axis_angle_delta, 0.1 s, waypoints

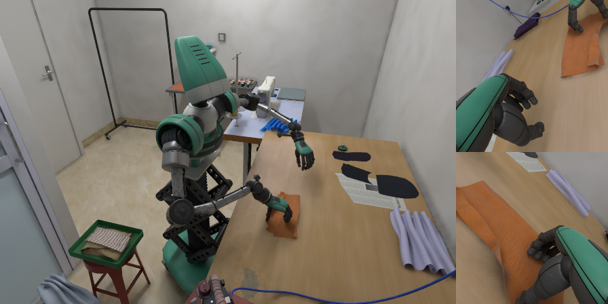R 462 -104 820, 9 4 -100, 92 37 10, 65, tips 8 -8 124, 21 73 125, 4 72 125, -13 73 122, -28 75 110. L 498 242 891, 13 -17 -98, -61 76 -21, 31, tips 15 -24 124, 21 -70 125, 4 -70 125, -12 -70 122, -28 -72 109. Base. Camera 613 -1075 1731, -33 80 -51, 93 38 -1

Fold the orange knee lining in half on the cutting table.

right position: 0.0 0.0 0.0; rotation: -0.09 0.00 -1.00 0.5; gripper: 6.5; thumb: 0.0 0.0 0.0; index: 0.0 0.0 0.0; middle: 0.0 -0.1 0.0; ring: 0.0 0.0 0.0; little: 0.0 0.0 0.0
left position: -0.1 -0.5 0.0; rotation: 0.20 0.38 0.90 1.7; gripper: 3.6; thumb: 0.0 0.4 0.0; index: 0.0 -0.4 0.0; middle: 0.0 -0.4 0.0; ring: 0.0 -0.4 0.0; little: 0.0 -0.4 0.0
base: 0.0 0.0 0.0
